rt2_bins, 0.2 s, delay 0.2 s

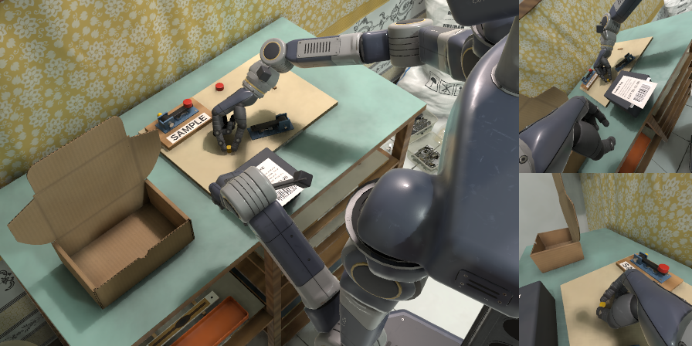R 581 -107 28, -32 56 -77, 87 50 0, 1, tips 15 34 125, 16 57 126, 6 44 69, -10 40 62, -21 40 55. L 402 90 125, 0 0 -100, -77 63 0, 10, tips 15 -29 124, 15 -65 126, 6 -43 74, -10 -40 66, -21 -39 60. Base. Camera -3 617 1056, 36 -52 -77, -84 -54 -3

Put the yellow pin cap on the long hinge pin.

0 128 128 132 128 128 128 254 128 128 128 128 128 128 128 128 127 128 129 127 128 129 127 128 128 128 128 128 128 227 128 128 128 128 128 128 128 128 128 128 128 128 128 128 128 128 128 128
